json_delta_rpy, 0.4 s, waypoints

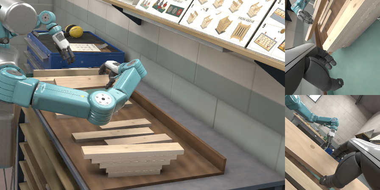R 531 26 169, -12 57 -81, -12 80 59, 51, tips 16 13 124, 21 79 125, 4 79 125. L 468 394 164, 36 18 -92, -28 96 8, 39, tips 15 -21 124, 21 -74 125, 4 -74 125. Base. Camera -123 -1660 696, 42 85 -31, 90 -42 10

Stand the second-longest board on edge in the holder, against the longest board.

{"right": {"position": {"x": -3.7, "y": 95.1, "z": 23.6}, "rotation": {"roll": 8.4, "pitch": 0.8, "yaw": 2.1}, "grip": 0.39, "thumb": {"thumb_x": 3.9, "thumb_y": 40.0, "thumb_z": -11.8}, "index": {"index_x": -0.8, "index_y": -26.4, "index_z": -6.1}, "middle": {"middle_x": 0.1, "middle_y": -15.2, "middle_z": -3.9}}, "left": {"position": {"x": -3.8, "y": -62.7, "z": 38.7}, "rotation": {"roll": -17.8, "pitch": -3.6, "yaw": -0.7}, "grip": 0.41, "thumb": {"thumb_x": 0.1, "thumb_y": 0.5, "thumb_z": 0.3}, "index": {"index_x": 0.0, "index_y": -0.3, "index_z": 0.1}, "middle": {"middle_x": 0.0, "middle_y": 0.4, "middle_z": 0.0}}, "base": {"forward": 0.1, "left": 0.0, "turn_left": 0.0}}
